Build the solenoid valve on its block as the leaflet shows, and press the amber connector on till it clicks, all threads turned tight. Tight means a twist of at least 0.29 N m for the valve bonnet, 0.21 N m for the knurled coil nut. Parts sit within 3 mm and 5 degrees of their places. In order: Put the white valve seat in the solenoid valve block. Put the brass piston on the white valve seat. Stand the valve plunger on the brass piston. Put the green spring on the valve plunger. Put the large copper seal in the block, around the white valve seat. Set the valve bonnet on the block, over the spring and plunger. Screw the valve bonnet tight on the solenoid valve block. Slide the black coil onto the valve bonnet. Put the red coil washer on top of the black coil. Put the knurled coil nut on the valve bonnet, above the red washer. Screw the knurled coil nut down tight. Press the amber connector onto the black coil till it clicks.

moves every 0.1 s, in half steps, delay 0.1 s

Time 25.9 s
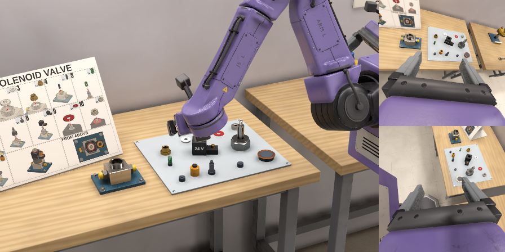C527 R600656623427567485468487594094e719612659 L502672579489554584597487521094e554581568

hold
B503500494
B510500479
B518499460
L500502511 B523499449
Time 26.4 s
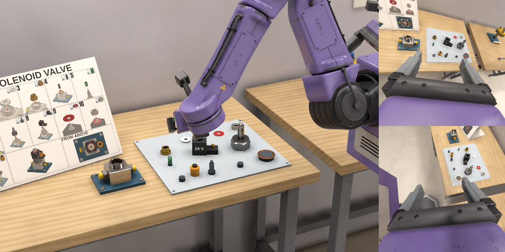C527 R601656626427567488471486595094e720612659 L502672585492553584598487518094e553581571

R502502512 B522499453
B515500469
R502498494 L500498494
L500496483
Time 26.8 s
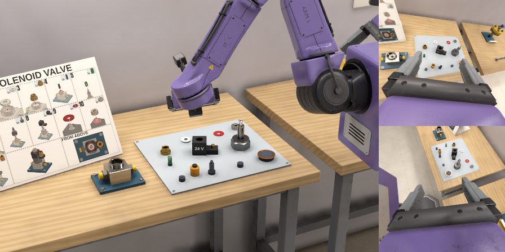C527 R606657640426567496483487598094e729612656 L503672612502555584599487506094e553581590

hold
hold
hold
hold
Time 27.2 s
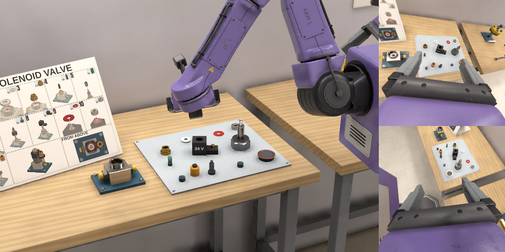C527 R606656637426567496482486597094e729612656 L503672608501554584599487506094e553581590

hold
hold
hold
R498500499
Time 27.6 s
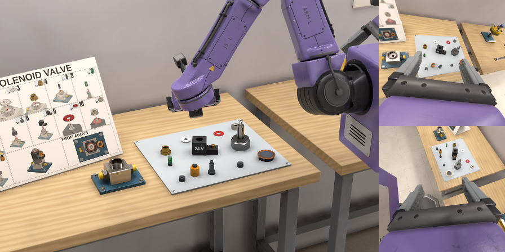C527 R606656637426567496482486597094e729612656 L503672608501554584599487506094e552581590

hold
hold
hold
L501482498500500500460
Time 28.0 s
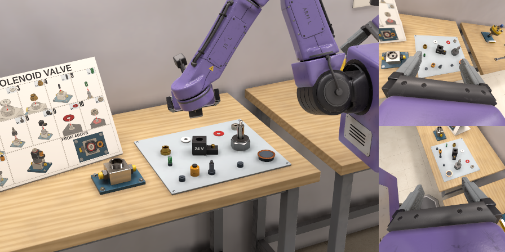C527 R606656638426567496482487598094e729612656 L503672609501554584599487506094e552581590

L501462498500500500460e531494508
L500428500500500500461e556492516
L500404500e571494526
L501386503e580492517
